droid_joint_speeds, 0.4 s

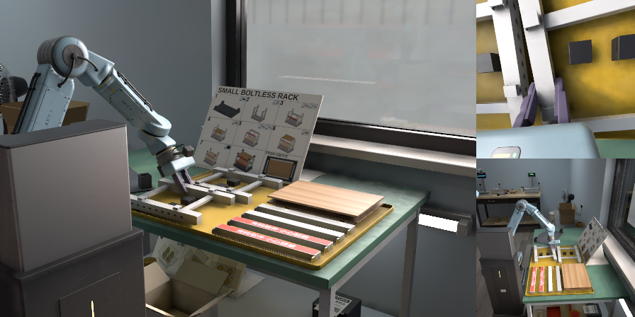R joints 78 22 -18 116 -52 49 -86, -57 -446 27, -53 -8 -84, -15 99 0, 24. Torso joints 414. Base. Camera -1056 554 492, 61 -75 -26, -78 -63 0

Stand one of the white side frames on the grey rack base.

[-0.01, -0.13, 0.01, -0.09, 0.04, 0.21, -0.19, 0.79, 0.000, 0.000, 0.000, 0.000]
